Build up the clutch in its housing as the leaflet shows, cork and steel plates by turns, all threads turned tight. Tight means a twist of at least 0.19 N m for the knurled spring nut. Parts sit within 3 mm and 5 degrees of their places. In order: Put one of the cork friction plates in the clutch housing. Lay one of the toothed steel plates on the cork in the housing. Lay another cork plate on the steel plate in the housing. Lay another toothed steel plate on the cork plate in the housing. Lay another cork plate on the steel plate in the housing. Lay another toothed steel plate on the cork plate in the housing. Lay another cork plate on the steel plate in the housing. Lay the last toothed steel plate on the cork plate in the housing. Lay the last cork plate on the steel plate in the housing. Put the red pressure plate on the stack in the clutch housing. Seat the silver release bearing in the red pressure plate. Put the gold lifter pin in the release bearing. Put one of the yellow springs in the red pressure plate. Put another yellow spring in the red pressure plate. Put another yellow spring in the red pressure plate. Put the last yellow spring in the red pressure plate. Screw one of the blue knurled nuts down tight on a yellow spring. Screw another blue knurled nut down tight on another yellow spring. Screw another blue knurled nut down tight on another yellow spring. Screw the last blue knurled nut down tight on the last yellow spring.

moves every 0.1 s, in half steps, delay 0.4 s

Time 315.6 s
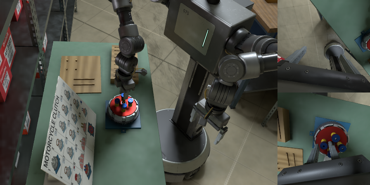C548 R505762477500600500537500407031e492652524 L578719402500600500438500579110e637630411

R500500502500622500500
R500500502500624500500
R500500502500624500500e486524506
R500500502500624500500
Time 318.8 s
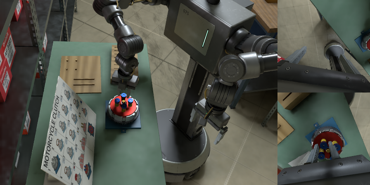C548 R505762477500600500598500480032e480671528 L578719402500600500438500579110e637630411

R500498500500378500500
R500498500500376500500
R500500500500376500500e516472494
R500500500500376500500
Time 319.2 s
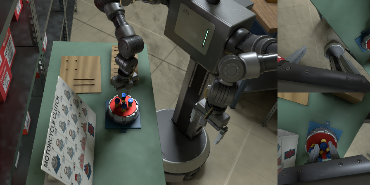C548 R505763477500600500577500563031e482666528 L578720402500600500438500579110e637630411

R500500502500378500500
R500500502500376500500e520472494
R500500500500376500500e514482496
R500498500500376500500
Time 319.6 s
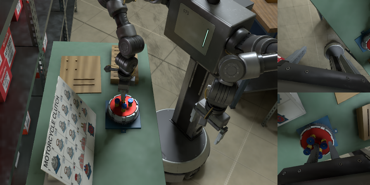C548 R505762477500600500489500599031e486658526 L578719402500600500438500579110e637630411

R500498500500378498500e500496502
R500500500500376498500e500498500
R500502502500376500500e494506502
R500500502500376500500
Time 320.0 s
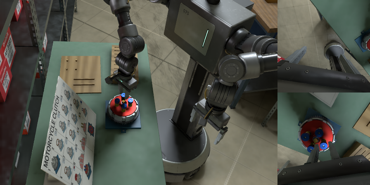C548 R505763477500600500422500563031e489655525 L578720402500600500438500579110e637630411

R500500500500376500500e498502502
R500498500500376500500
R500500500500378500500e498502502
R500500500500376500500e496504502
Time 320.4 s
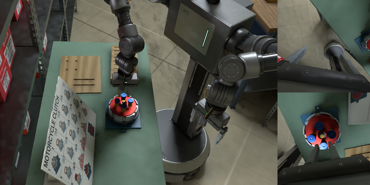C548 R505763478500600500405500470031e489654525 L578719402500600500438500579110e637630411

R500500500500376498500e496504502
R500500500500376498500
R500500500500376500500
R500500500500404500500
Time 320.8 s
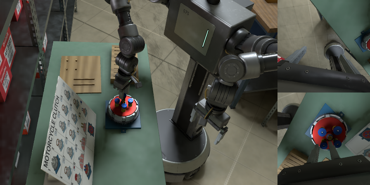C548 R505762477500600500453500412031e490654525 L578720402500600500438500579110e637630411

R500498500500450500500
hold
hold
R500500502500500500500
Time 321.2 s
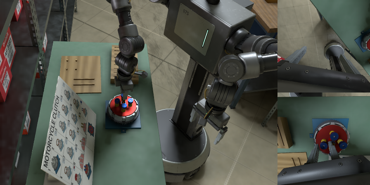C548 R505763477500600500537500407031e491653524 L578719402500600500438500579110e637630411

R500500502500508500480
R500500500500548500500
R500500500500594500500
R500500502500618500500
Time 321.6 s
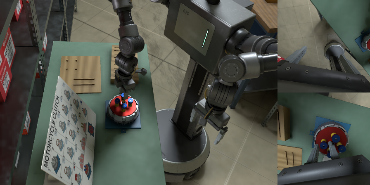C548 R504763477500600500549500413031e492652524 L578719402500600500438500579110e637630411

R500500502500622500500
R500500502500624500500e480524508
R500500502500624500500
R500500502500622500500
